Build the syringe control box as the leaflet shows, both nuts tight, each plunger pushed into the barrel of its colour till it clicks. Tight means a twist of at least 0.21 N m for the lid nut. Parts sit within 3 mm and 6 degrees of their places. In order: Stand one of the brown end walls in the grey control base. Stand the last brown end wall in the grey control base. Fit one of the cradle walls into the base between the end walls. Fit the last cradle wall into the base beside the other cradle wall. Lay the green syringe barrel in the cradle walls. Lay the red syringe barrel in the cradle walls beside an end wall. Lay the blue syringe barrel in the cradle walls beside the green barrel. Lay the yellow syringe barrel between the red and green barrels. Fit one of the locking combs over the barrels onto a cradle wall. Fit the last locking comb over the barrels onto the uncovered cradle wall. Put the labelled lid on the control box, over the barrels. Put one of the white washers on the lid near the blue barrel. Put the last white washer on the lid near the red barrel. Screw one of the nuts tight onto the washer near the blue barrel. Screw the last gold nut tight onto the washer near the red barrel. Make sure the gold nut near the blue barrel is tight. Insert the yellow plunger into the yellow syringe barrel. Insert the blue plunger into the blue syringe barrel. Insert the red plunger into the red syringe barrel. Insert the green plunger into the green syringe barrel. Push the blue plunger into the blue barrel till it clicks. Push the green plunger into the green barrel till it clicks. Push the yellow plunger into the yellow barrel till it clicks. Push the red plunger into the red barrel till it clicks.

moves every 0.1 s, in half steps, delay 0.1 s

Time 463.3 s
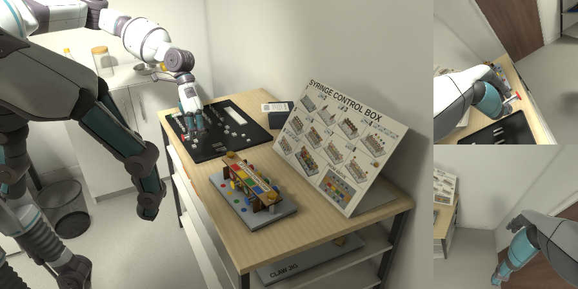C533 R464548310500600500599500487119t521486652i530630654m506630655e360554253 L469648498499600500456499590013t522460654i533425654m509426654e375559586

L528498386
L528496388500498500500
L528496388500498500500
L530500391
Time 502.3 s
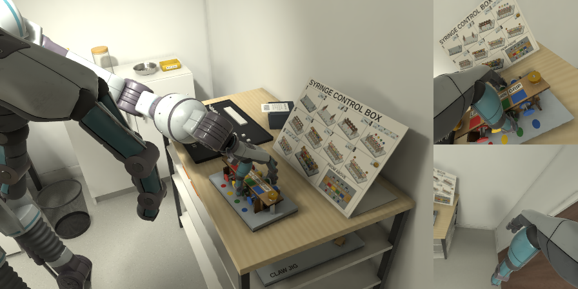C533 R464548310500600501599500487119t521486652i530630654m506630655e360554253 L518668448500600501412500452099t521499654i534380655m509380655e416621521

hold
Lt502467499
hold
hold
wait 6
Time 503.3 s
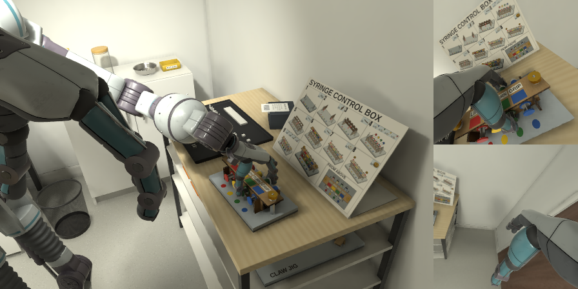C533 R464548310500600501599500487119t521486652i530630654m506630655e360554253 L518668448500600501412500452099t522499654i534380655m509380655e416621521

hold
hold
hold
hold
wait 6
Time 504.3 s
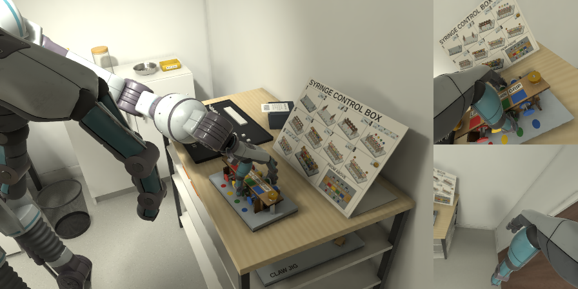C533 R464548310500600501599500487119t521486652i530630654m506630655e360554253 L518668448500600501412500452099t522499654i534380655m509380655e416621521

hold
hold
Li498519501
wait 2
Li498518502
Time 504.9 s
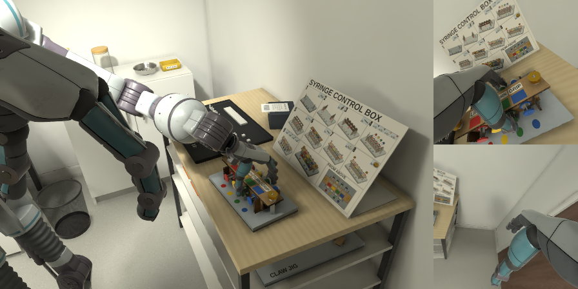C533 R464548310500600501599500487119t521486652i530630654m506630655e360554253 L518668448500600501412500452099t522499654i534380655m508380655e416621521

hold
hold
hold
hold
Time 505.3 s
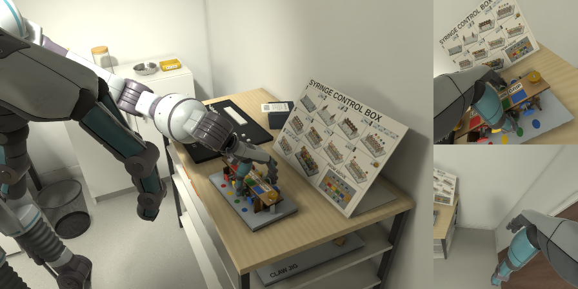C533 R464548310500600501599500487119t521486652i530630654m506630655e360554253 L518668448500600501412500452099t522499654i534380655m508380655e416621521

hold
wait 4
L503500501m501517499
hold
hold
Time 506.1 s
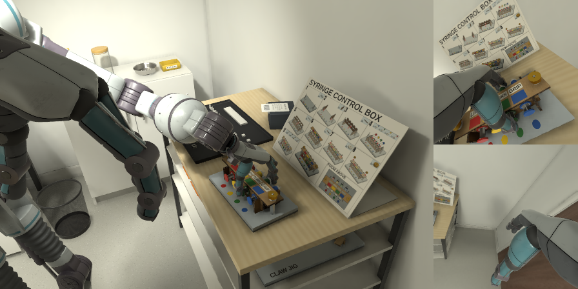C533 R464548310500600501599500487119t521486652i530630654m506630655e360554253 L518668448500600501412500452099t522499654i534380655m509380654e416621521

hold
hold
hold
hold
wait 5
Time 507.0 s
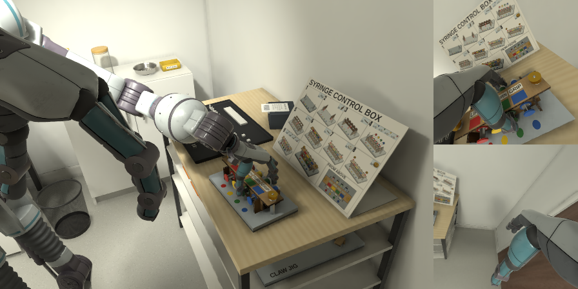C533 R464548310500600501599500487119t521486652i530630654m506630655e360554253 L518668448500600501412500452099t522499654i534380655m509380654e416621521

hold
hold
hold
hold
Lt502468499
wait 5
Lm501516500
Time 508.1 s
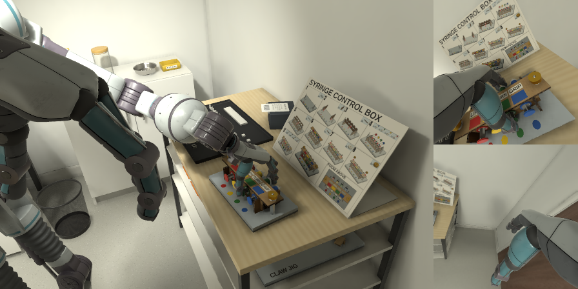C533 R464548310500600501599500487119t521486652i530630654m506630655e360554253 L518668448500600501412500452099t522500653i534381655m509380654e416621521

Li497518502
hold
hold
Li498518501
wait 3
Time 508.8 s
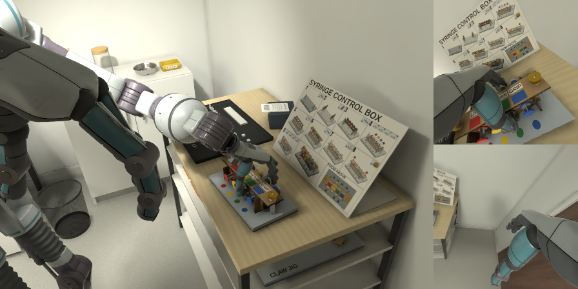C533 R464548310500600501599500487119t521486652i530630654m506630655e360554253 L518668448500600501412500452099t522500653i534381655m509380654e416621521

hold
hold
hold
hold
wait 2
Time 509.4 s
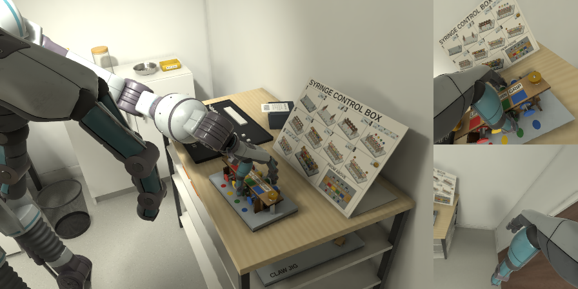C533 R464548310500600501599500487119t521486652i530630654m506630655e360554253 L518668448500600501412500452099t522500653i534381655m509380655e416621521

Lt501467500
Lt501470500i497516502m501514500
Lt500487501i499507501m501507500
Lt501500500i500499500m500500501
Lt500501500m500499500
Li500499500m500499500
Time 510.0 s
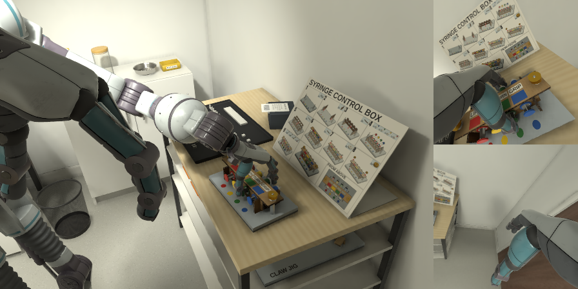C533 R464548310500600501599500487119t521486652i530630654m506630655e360554253 L518668448500600501412500452101t522501653i534380655m509380655e416621521

hold
Lt500501500i500499500m500498500
Lt500505500i500496500m500494500
Lt500509499i499495500m500490499
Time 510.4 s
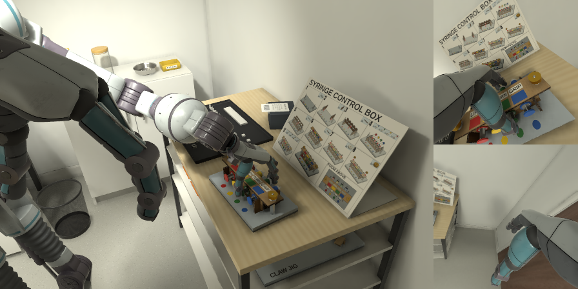C533 R464548310500600501599500487119t521486652i530630654m506630655e360554253 L518668448500600501412500452106t522504653i534378654m509378655e416621521

Lt500510499m500493500
Lt500506499i500496499
hold
hold
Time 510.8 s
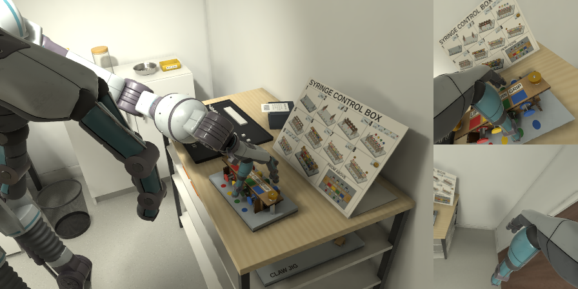C533 R464548310500600501599500487119t521486652i530630654m506630655e360554253 L518668448500600501412500452119t522514652i533372654m509369655e416621521

hold
L500498500
L500490500
L500478500
L498468507
